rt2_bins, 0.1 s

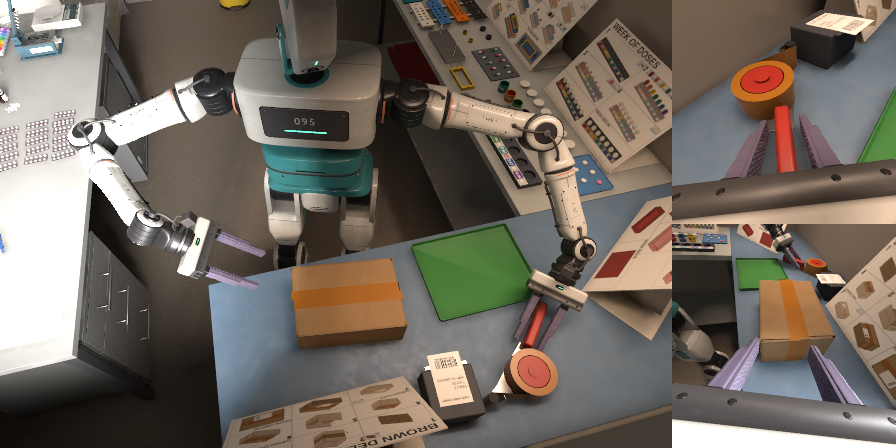R 424 -95 182, 1 82 -57, 100 -1 0, 76. L 480 590 23, 74 -36 -57, -43 -90 0, 48. Base. Camera 858 153 1086, -54 -7 -84, -10 99 -1

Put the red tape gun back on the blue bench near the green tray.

0 128 128 128 128 128 128 104 128 128 128 129 129 128 147 128 128 128
